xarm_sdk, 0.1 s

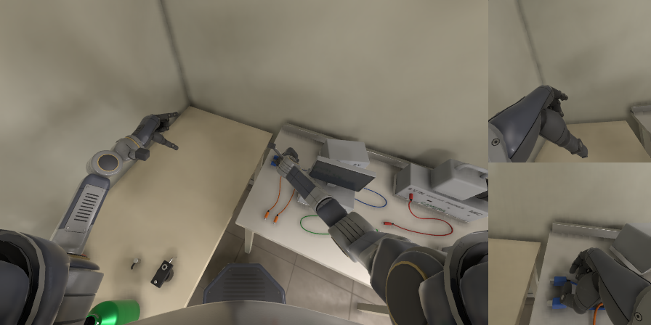R 641 -175 16, 36 28 -89, 70 -71 7, 10, tips 18 29 106, 18 65 108, 6 43 74, -10 40 66, -21 39 60. L 557 238 300, 50 -50 -71, -82 0 -58, 71, tips 15 12 123, 15 -104 124, 6 -43 75, -10 -40 66, -21 -39 60. Base. Head 0 56. Camera 105 1 777, 56 0 -83, 0 -100 0
right.set_servo_cartesian([641.5, -175.1, 15.8, 175.8, -26.9, 46.6])
right.set_gripper_position(84)
right.move_thumb(18.0, 29.5, 106.2)
right.move_index(17.9, 64.6, 107.8)
right.move_middle(6.3, 43.5, 74.1)
right.move_ring(-9.6, 40.3, 66.1)
right.move_little(-21.4, 39.1, 59.8)
left.set_servo_cartesian([557.3, 237.6, 299.6, -140.8, -24.2, -108.6])
left.set_gripper_position(627)
left.move_thumb(15.1, 12.3, 123.0)
left.move_index(15.2, -103.7, 124.4)
left.move_middle(6.0, -43.5, 74.6)
left.move_ring(-9.7, -39.9, 66.1)
left.move_little(-21.0, -38.6, 59.9)
base.move(0.0, 0.0, 0.0)
head.move(0.1, 56.0)

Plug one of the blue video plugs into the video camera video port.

right.set_servo_cartesian([645.0, -180.5, 6.4, 175.7, -26.9, 46.5])
right.set_gripper_position(86)
right.move_thumb(17.7, 29.8, 106.5)
right.move_index(17.5, 63.9, 107.9)
right.move_middle(6.3, 43.5, 74.7)
right.move_ring(-9.6, 40.3, 66.7)
right.move_little(-20.3, 39.1, 59.7)
left.set_servo_cartesian([556.2, 237.8, 300.1, -140.8, -24.2, -108.6])
left.set_gripper_position(630)
left.move_thumb(15.0, 12.0, 123.1)
left.move_index(16.0, -105.7, 124.2)
left.move_middle(6.1, -43.5, 74.5)
left.move_ring(-9.8, -40.2, 66.2)
left.move_little(-20.8, -38.6, 59.9)
